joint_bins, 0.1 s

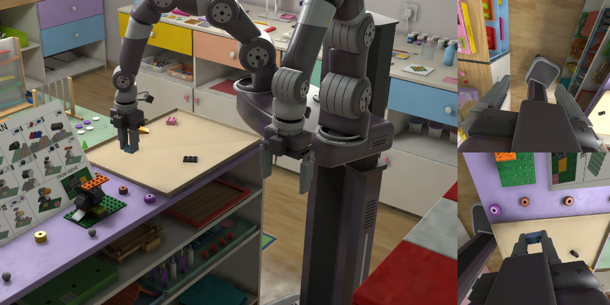R joints 31 39 24 97 -2 20 -55, 386 -386 893, -1 0 -100, 44 -90 0, 30. L joints 21 3 11 133 0 34 -3, 302 280 1075, 0 0 -100, 30 -95 0, 94. Torso joints 775. Base. Camera 1082 1265 1777, -48 -75 -45, -85 53 1

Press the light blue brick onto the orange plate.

118 133 123 119 127 137 141 53 128 128 128 128 128 128 128 255 128 128 128 128
